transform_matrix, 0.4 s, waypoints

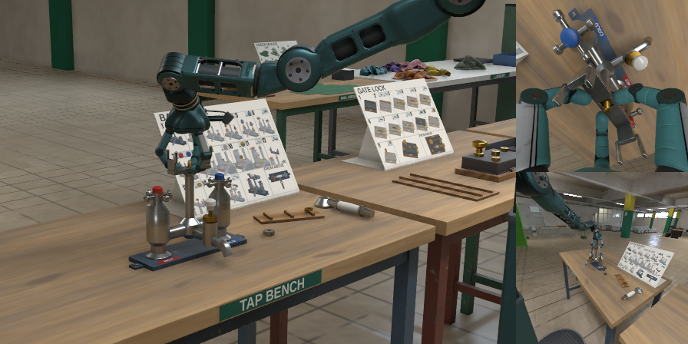R 634 94 1050, 1 0 -100, -13 99 -1, 31, tips 0 -24 135, 22 13 136, -18 11 136. Base. Camera -235 1568 1465, 41 -88 -24, -90 -43 1
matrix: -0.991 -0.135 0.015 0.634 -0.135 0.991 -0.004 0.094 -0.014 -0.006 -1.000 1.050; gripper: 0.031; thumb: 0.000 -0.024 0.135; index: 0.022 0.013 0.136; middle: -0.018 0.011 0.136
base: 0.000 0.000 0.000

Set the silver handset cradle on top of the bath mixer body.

matrix: -0.991 -0.135 0.014 0.634 -0.135 0.991 -0.003 0.094 -0.014 -0.005 -1.000 1.047; gripper: 0.029; thumb: 0.000 -0.026 0.136; index: 0.020 0.012 0.135; middle: -0.020 0.012 0.136
